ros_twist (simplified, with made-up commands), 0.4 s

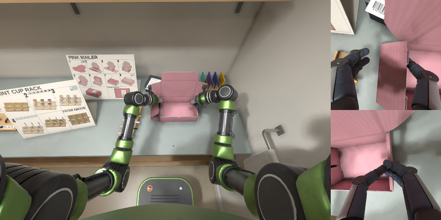R 578 -191 99, 34 14 -93, 2 -99 -14, 0, tips 0 -5 144, 12 3 146, -12 3 146. L 615 79 80, 53 0 -84, 1 -100 1, 72, tips 0 45 146, 12 -44 147, -12 -45 147. Base. Head 0 58. Camera 101 -1 800, 53 0 -85, 0 -100 0

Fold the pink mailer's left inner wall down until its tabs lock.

right_twist: {linear: {x: 0.002, y: 0.000, z: -0.022}, angular: {x: 0.00, y: 0.00, z: 0.00}}
right_gripper: {position: 0.001}
right_thumb: {thumb_x: 0.000, thumb_y: 0.000, thumb_z: 0.000}
right_index: {index_x: 0.000, index_y: 0.000, index_z: 0.000}
right_middle: {middle_x: 0.000, middle_y: 0.000, middle_z: 0.000}
left_twist: {linear: {x: 0.000, y: 0.000, z: 0.000}, angular: {x: 0.00, y: 0.00, z: 0.00}}
left_gripper: {position: 0.072}
left_thumb: {thumb_x: 0.000, thumb_y: 0.000, thumb_z: 0.000}
left_index: {index_x: 0.000, index_y: 0.000, index_z: 0.000}
left_middle: {middle_x: 0.000, middle_y: 0.000, middle_z: 0.000}
cmd_vel: {linear: {x: 0.000, y: 0.000}, angular: {z: 0.000}}
head: {pan: 0.00, tilt: 0.00}
